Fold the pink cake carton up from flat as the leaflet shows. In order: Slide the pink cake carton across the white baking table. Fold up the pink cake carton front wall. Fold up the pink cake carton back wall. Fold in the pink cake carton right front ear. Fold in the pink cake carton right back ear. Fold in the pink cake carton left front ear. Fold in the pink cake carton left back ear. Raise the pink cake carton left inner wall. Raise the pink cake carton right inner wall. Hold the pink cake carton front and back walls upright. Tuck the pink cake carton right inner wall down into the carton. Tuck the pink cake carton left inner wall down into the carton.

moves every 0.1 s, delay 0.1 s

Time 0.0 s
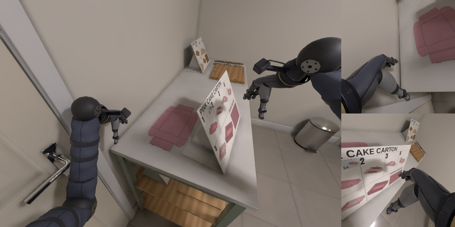C538 R575566344500600500503500600096t515488623i521606624m504606625r487607622l472604602e622565276 L445603346500600500496500400096t515512623i521394624m504394625r487393622l472396602e429619279 E502539

hold
E491502
E468506
E436513
E403519
E377525
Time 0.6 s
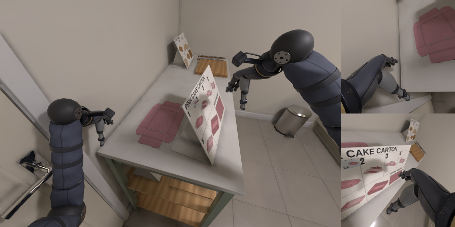C541 R547565357500600500482500598096t515488623i521606624m504606625r487607622l472604602e608564301 L420601332500600500518500402096t515512623i521394624m504394625r487393622l472396602e419618263 E490541

E363527
E364527
E378524
E406519
E441512
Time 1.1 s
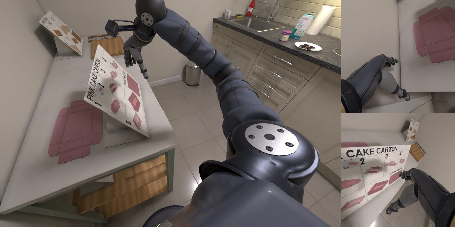C548 R459562361500600500427500568096t515488623i521606624m504606625r487607622l472604602e542561352 L372598265500600500573500431096t515512623i521394624m504394625r487393622l472396602e412615209 E453548

hold
hold
hold
hold
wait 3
B500500492
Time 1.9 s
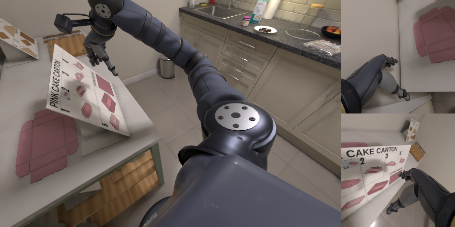C550 R440562354500600500418500557096t515488623i521606624m504606625r487607622l472604602e523560357 L368598246500600500582500443096t515512623i521394624m504394625r487393622l472396602e415614197 E445550

B500500476
R501500501 L501500501 B500500458
R503500502 B500500444
L502499503 B500500437
B500500436
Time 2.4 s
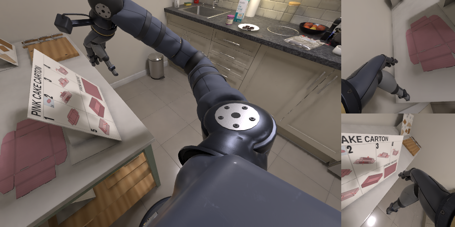C550 R440562354500600500418500557096t515488623i521606624m504606625r487607622l472604602e523560357 L368598247500600500582500443096t515512623i521394624m504394625r487393622l472396602e415614197 E445550

B500500441
B500500452
L499500498 B500500468
B500500485
R498500498 L499500497
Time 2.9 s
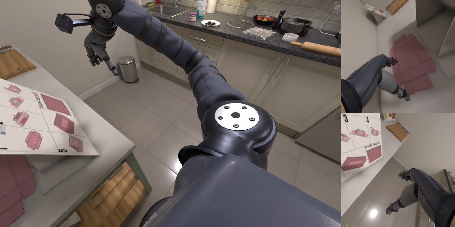C550 R440562354500600500418500557096t515488623i521606624m504606625r487607622l472604602e523560357 L367597247500600500582500443096t515512623i521394624m504394625r487393622l472396602e415614197 E445550

hold
hold
hold
hold
R500499500 L500499500
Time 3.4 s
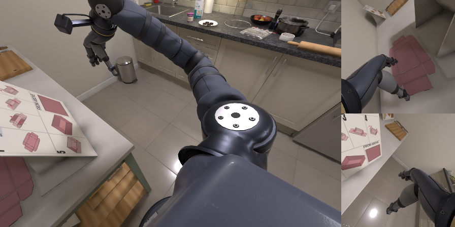C550 R440562354500600500418500557096t515488623i521606624m504606625r487607622l472604602e523561357 L368598246500600500582500443096t515512623i521394624m504394625r487393622l472396602e415614197 E445550

R500496499e500496500 L500496500e500496500
R500491499e500491500 L500491500e500491500
R500486500e501486500 L500486500e501486500
R501482500e500482500 L500482499e501482500
R500478500e500479500 L500478499e500479500
